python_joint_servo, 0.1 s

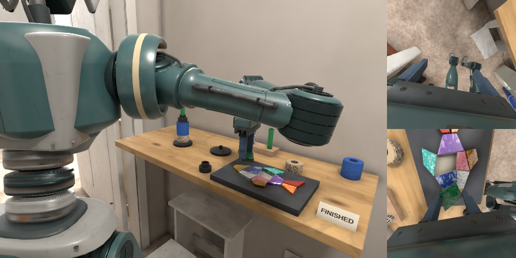R joints 113 116 -112 127 -99 95 -49, 240 -467 83, 0 0 -100, -88 47 0, 51. L joints 108 61 -98 130 -78 91 -109, 340 220 172, 0 0 -100, 4 -100 0, 110. Torso joints 408. Base. Camera -443 -354 357, 96 8 -28, 9 -100 1
right.servo_j([1.971, 2.020, -1.962, 2.223, -1.719, 1.652, -0.855])
right.gripper.move(0.051)
left.servo_j([1.893, 1.063, -1.714, 2.263, -1.363, 1.584, -1.910])
left.gripper.move(0.110)
torso.move(0.408)
base.move(0.000, 0.000, 0.000)

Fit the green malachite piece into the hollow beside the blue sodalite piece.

right.servo_j([1.981, 2.088, -1.962, 2.182, -1.752, 1.666, -0.703])
right.gripper.move(0.044)
